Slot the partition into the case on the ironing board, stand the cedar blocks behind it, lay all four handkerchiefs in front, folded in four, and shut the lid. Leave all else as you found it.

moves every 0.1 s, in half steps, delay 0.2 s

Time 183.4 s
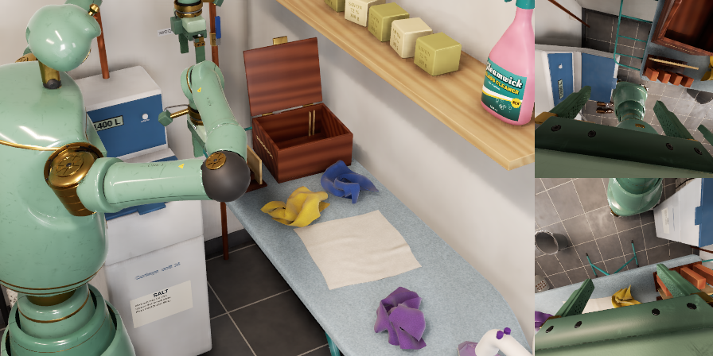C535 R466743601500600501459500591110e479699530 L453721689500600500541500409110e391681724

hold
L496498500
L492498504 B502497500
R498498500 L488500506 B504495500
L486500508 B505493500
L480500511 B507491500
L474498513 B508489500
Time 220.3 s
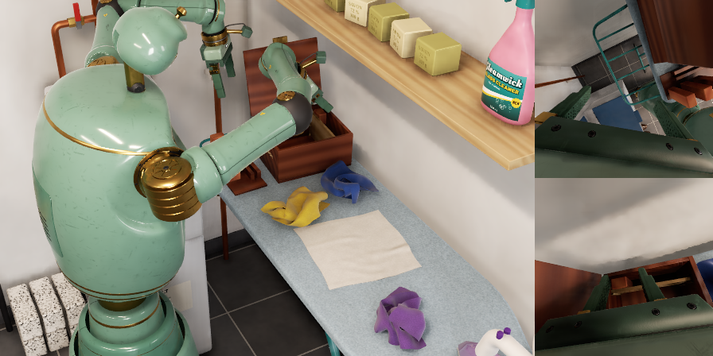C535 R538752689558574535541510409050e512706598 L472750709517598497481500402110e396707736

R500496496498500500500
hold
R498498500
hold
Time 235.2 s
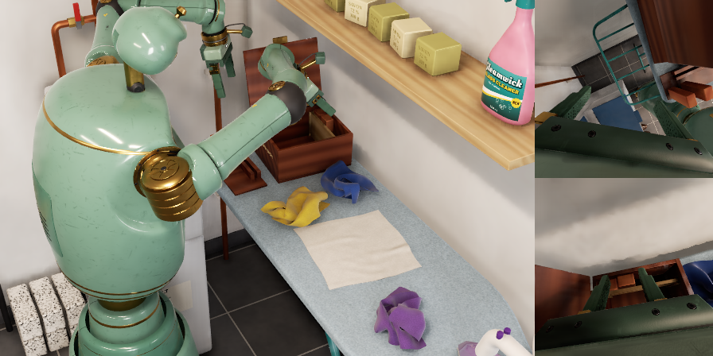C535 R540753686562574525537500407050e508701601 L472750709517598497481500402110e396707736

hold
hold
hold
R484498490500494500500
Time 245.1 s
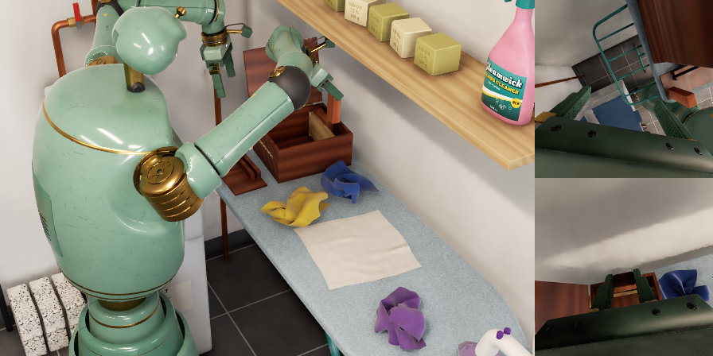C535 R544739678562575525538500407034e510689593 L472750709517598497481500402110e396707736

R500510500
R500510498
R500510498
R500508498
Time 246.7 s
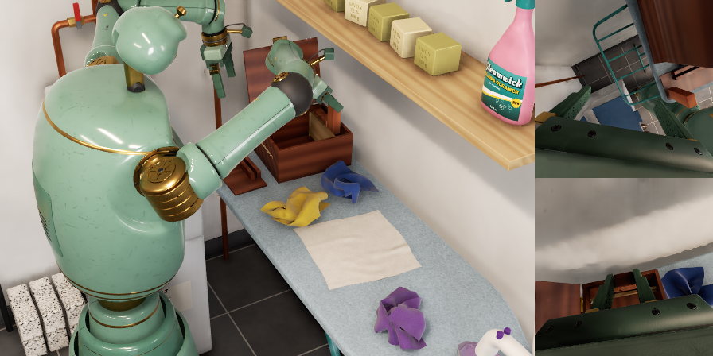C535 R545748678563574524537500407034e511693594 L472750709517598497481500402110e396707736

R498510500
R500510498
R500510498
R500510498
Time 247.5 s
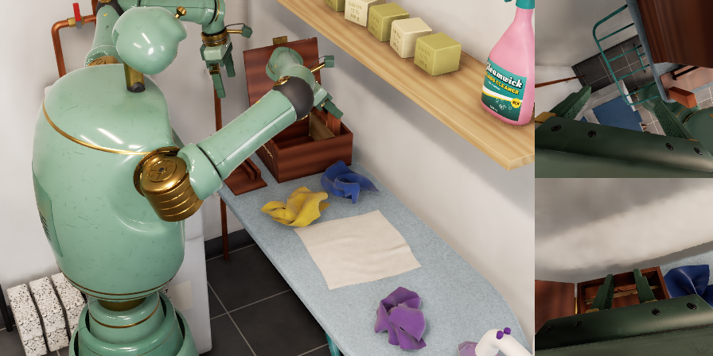C535 R544753678562574524537500407034e512695594 L472750709517598497481500402110e396707736

R500510498
R500510498
R498510500
R498510500
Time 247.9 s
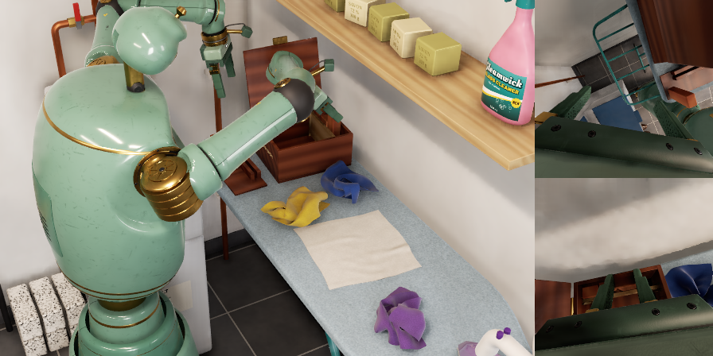C535 R545755678563574524537500407034e512697595 L472750709517598497481500402110e396707736

R498508500
R500508498
R500506498
hold
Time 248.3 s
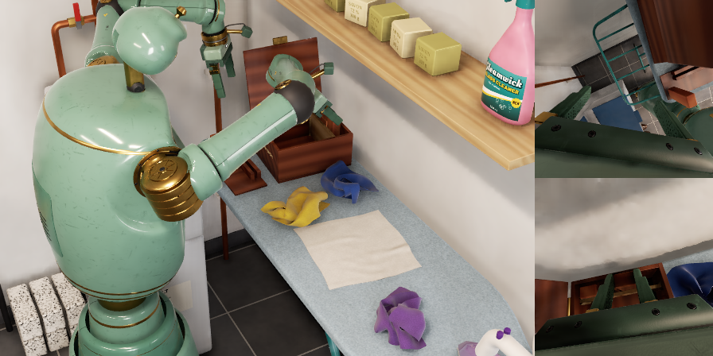C535 R545757678563574524537500407034e512698595 L472750709517598497481500402110e396707736

R498500500
hold
hold
R500498500500500500510
R500498500500500500506
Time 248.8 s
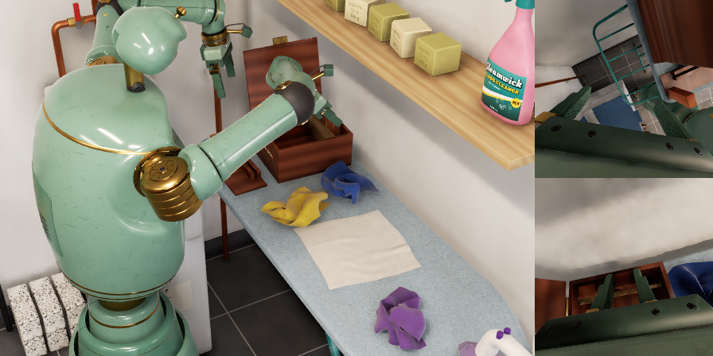C535 R544758678563574524537500407034e512699595 L472750709517598497481500402110e396707736

hold
hold
hold
hold
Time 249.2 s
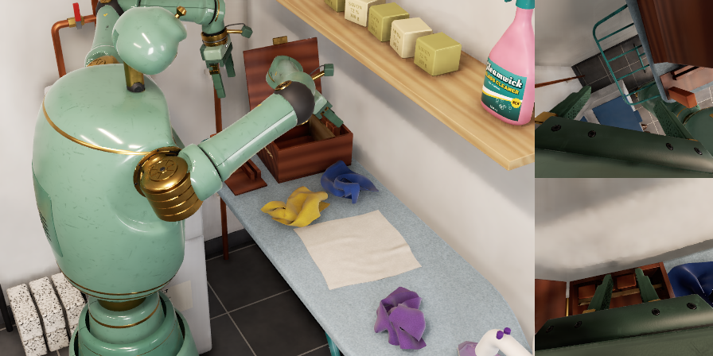C535 R545758678563574524537500407040e512699595 L472750709517598497481500402110e396707736

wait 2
R500490498
R500478496502500500506
R496470492
R492470490500500500504
R490474488
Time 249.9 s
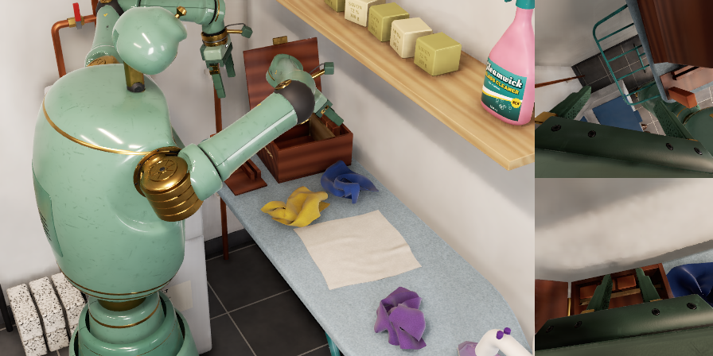C535 R545756678563574525537500407046e512698595 L472750709517598497481500402110e396707736

R492478490
R496488494
hold
R500498498
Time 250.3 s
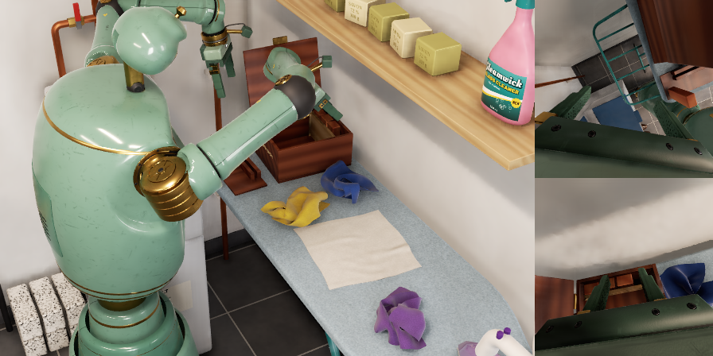C535 R543751676563574525537500407050e512693592 L472750709517598497481500402110e396707736

hold
R496498498
R482498496500494500500
R466496495500488500500
R456494493500486500500
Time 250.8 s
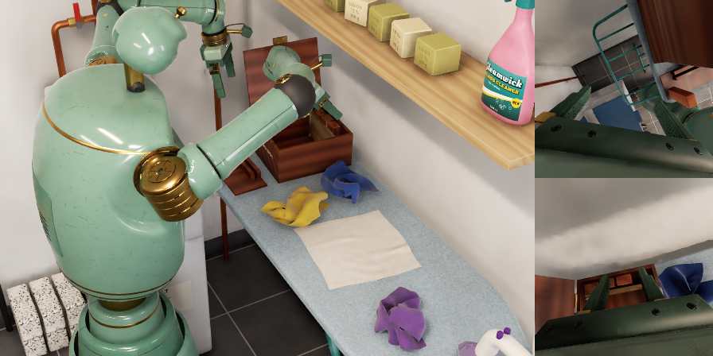C535 R543750676562574525537500407050e512693592 L472750709517598497481500402110e396707736

R452494493500486500500
R452496493500484500500
R450496493500482502500
R446494493500482502500
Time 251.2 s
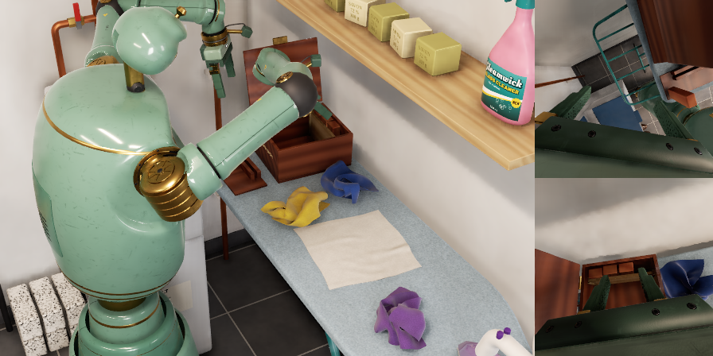C535 R534749675560574531545500411050e513690589 L472750709517598497481500402110e396707736

R444494492500482500500
R442496494498480500500
R442496494498476502500e500484486
R450498497500472502500
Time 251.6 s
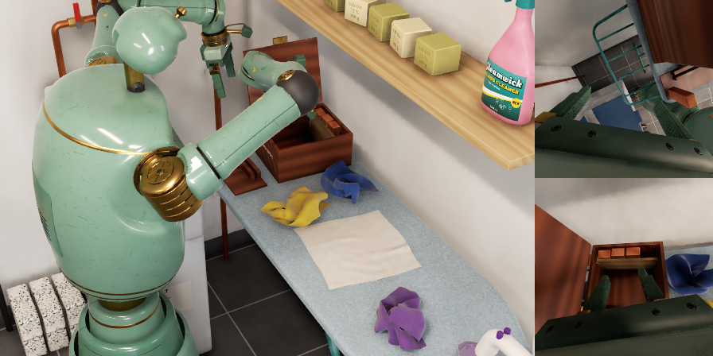C535 R523748673555574539557500418050e514687586 L472750709517598497481500402110e396707736

R460500499500470500500
R462502501500468500500
R460500503500466502500
R458500503500464502500
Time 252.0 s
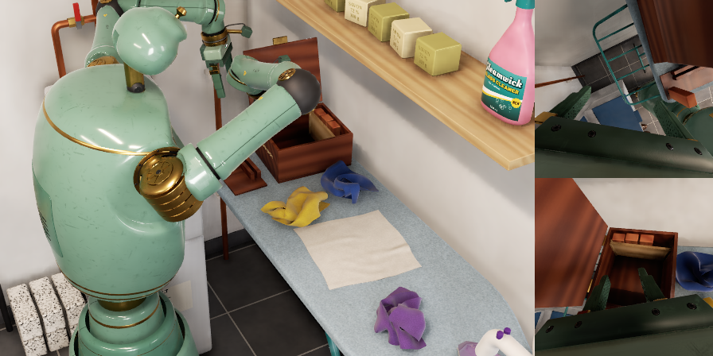C535 R512748673547574548572500430050e514686583 L472750709517598497481500402110e396707736

R458500501500464500500
R458500499500464500500
R456500501500462500500
R454502499500462502500
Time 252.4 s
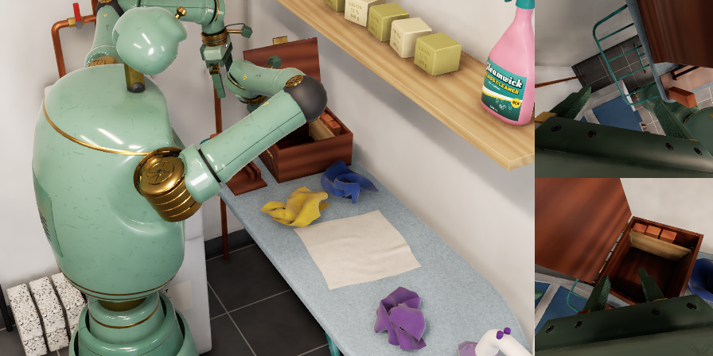C535 R504748673533574558587500451050e517688579 L472750709517598497481500402110e396707736

R454502499500462502500
R456500499502462500500
R456500499502464500500
R456502497500464502500
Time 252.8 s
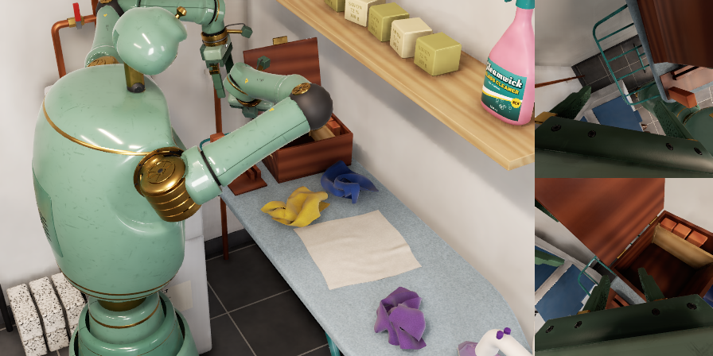C535 R494749673515575565597500477050e520691576 L472750709517598497481500402110e396707736

R458500497500466502500e506506496
R462500497500468500500e504500498
R462500497500468500500
R462500499500470500500
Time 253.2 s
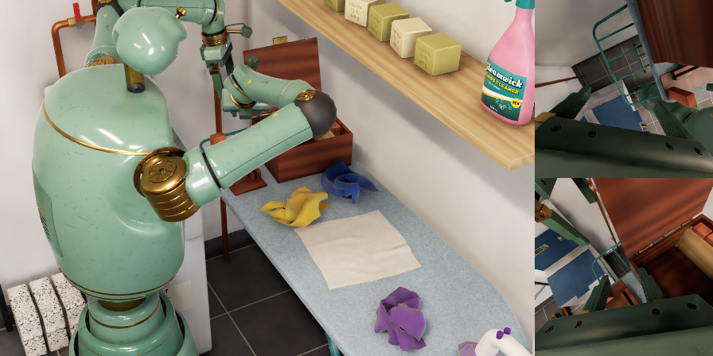C535 R485749673498574567600500503050e522693575 L472750709517598497481500402110e396707736

R464502497500470500500
R462510489500472500500
R458516483500474502500
R455520481500478502500
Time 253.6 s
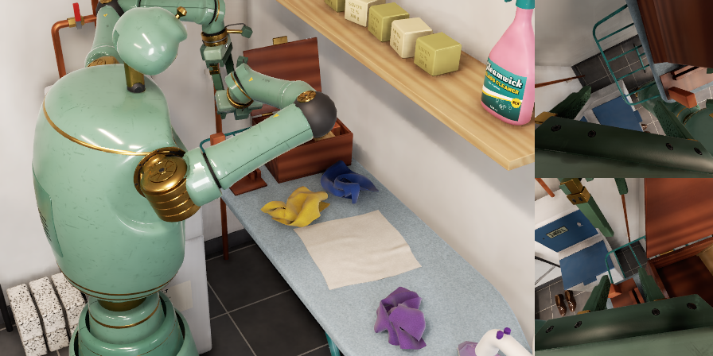C535 R477749673483574565597500525050e522694576 L472750709517598497481500402110e396707736

R457522481500480500500
R472530487500486500500
R486538492
R494540498500498500500
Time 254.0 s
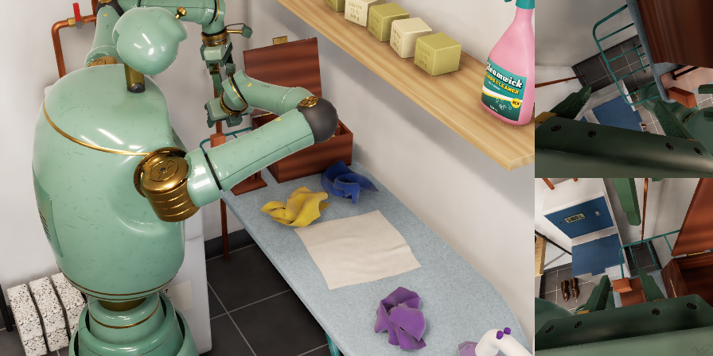C535 R469754669472574561591500542050e523698576 L472750709517598497481500402110e396707736

R498538498
R500524500
hold
hold
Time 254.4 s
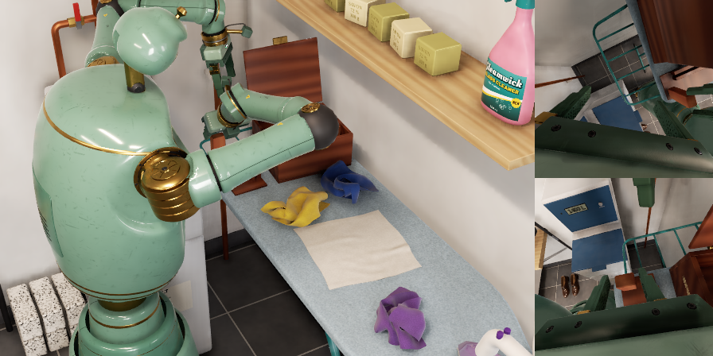C535 R467762668470574560590500544050e523703578 L472750709517598497481500402110e396707736

hold
hold
R498500498500500500467
hold
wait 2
